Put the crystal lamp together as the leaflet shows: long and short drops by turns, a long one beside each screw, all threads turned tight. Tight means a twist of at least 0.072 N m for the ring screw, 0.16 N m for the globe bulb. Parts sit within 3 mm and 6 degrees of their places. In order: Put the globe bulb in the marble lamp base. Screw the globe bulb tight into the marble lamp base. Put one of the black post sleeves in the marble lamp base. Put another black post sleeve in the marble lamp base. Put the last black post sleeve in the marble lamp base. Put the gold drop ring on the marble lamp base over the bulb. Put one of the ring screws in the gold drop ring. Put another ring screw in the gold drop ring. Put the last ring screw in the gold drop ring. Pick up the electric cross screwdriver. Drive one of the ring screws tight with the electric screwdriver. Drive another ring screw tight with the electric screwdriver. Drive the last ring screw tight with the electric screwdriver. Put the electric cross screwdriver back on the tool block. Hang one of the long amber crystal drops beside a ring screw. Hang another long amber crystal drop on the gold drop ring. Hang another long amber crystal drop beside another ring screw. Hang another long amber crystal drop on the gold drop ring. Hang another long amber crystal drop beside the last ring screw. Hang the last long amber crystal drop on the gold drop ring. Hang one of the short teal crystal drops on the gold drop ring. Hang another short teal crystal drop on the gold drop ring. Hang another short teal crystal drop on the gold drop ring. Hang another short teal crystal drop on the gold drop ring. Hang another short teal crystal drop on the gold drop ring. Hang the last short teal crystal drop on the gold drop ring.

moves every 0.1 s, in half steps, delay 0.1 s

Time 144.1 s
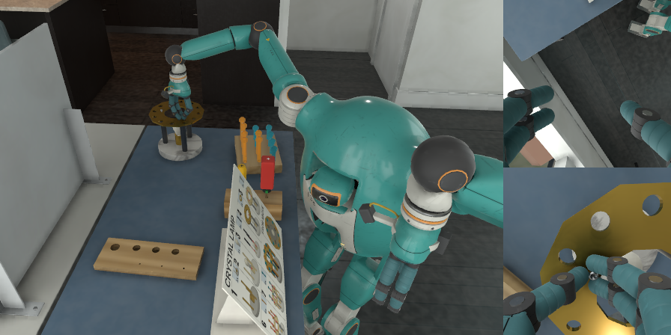C537 R441687578500600500417500556000t500493645i512508647m488508647e513615588 L561632347500600500559500581060t500539645i512462646m488462646e626608352

Rt500500499i500501500
Rt500499500
Rt500498500i500503500
hold
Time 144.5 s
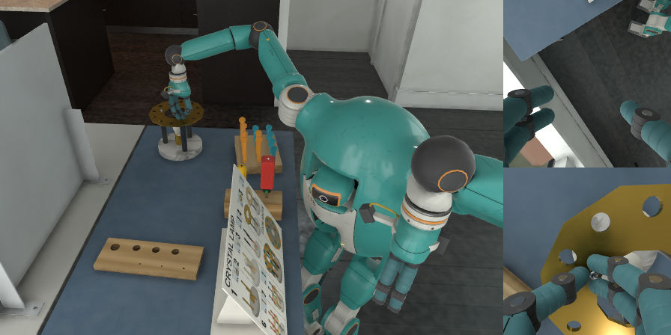C537 R441687578500600500417500556000t500493645i512509647m488508647e513615588 L561632347500600500559500581060t500539645i512462646m488462646e626608352

Ri500503500
Ri500503500
Rt500501500
Ri500504500
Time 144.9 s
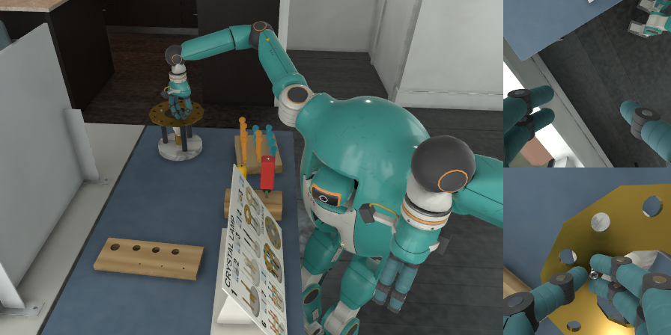C537 R441687578500600500417500556001t500492645i512512647m488508647e513615588 L561632347500600500559500581060t500539645i512462646m488462646e626608352

hold
Ri500502500
hold
hold
R503460490500496500500t500488501i500503500m500510500
